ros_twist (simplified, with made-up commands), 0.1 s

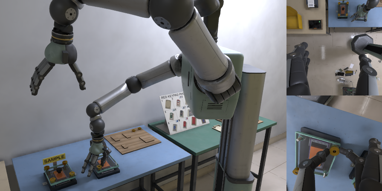R 548 -132 846, 0 0 -100, 62 78 0, 21, tips 0 -20 144, 23 90 139, 0 19 146, -23 90 139. L 591 259 1387, 20 -17 -97, -87 -49 -9, 126, tips 0 76 145, 23 -74 147, 0 -74 147, -23 -74 147. Base. Camera 337 1012 1588, -2 -96 -29, -100 1 1

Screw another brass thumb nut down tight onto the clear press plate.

right_twist: {linear: {x: 0.000, y: 0.000, z: 0.000}, angular: {x: -0.08, y: -0.05, z: -2.26}}
right_gripper: {position: 0.006}
right_thumb: {thumb_x: 0.000, thumb_y: 0.000, thumb_z: 0.000}
right_index: {index_x: 0.000, index_y: -0.032, index_z: 0.016}
right_middle: {middle_x: 0.000, middle_y: 0.000, middle_z: 0.000}
right_ring: {ring_x: 0.000, ring_y: -0.027, ring_z: 0.016}
left_twist: {linear: {x: 0.000, y: 0.000, z: 0.000}, angular: {x: 0.00, y: 0.00, z: 0.00}}
left_gripper: {position: 0.126}
left_thumb: {thumb_x: 0.000, thumb_y: 0.000, thumb_z: 0.000}
left_index: {index_x: 0.000, index_y: 0.000, index_z: 0.000}
left_middle: {middle_x: 0.000, middle_y: 0.000, middle_z: 0.000}
left_ring: {ring_x: 0.000, ring_y: 0.000, ring_z: 0.000}
cmd_vel: {linear: {x: 0.000, y: 0.000}, angular: {z: 0.00}}
